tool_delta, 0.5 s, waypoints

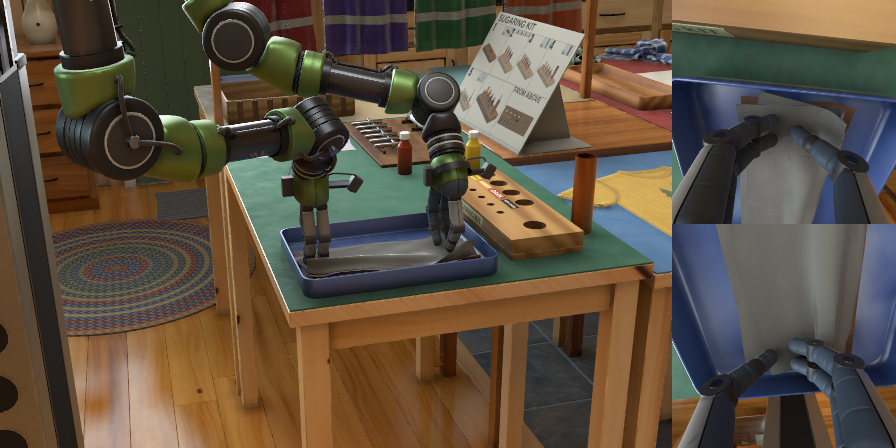R -55 563 1330, 0 100 -2, 23 -2 -97, 12, tips 0 -15 145, 12 14 147, -12 14 147. L 172 564 1371, 0 100 2, 24 2 -97, 12, tips 0 16 145, 12 -14 146, -12 -14 146. Base. Camera 1389, -1 36 93, 100 3 0

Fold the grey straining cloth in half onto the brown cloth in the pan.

R499504501500500500501t500500500i500500500m500500500 L500496500500500500501t500500500i500498501m500500500 B500500500
